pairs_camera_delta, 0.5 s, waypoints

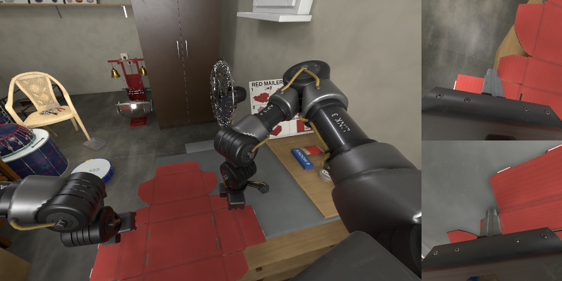R 72 218 602, 0 68 73, 7 73 -68, 0. L -273 270 542, -10 44 89, 97 -14 18, 0. Base. Camera 1417, 0 -79 -62

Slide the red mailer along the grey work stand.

R: position x=-16 y=+15 z=-14 rotation rx=-4.1 ry=-1.3 rz=-0.4 grip=+1 | L: position x=-11 y=+15 z=-19 rotation rx=+0.1 ry=-0.3 rz=-0.5 grip=+1 | base forward=+0 left=+0 turn_left=+0.0
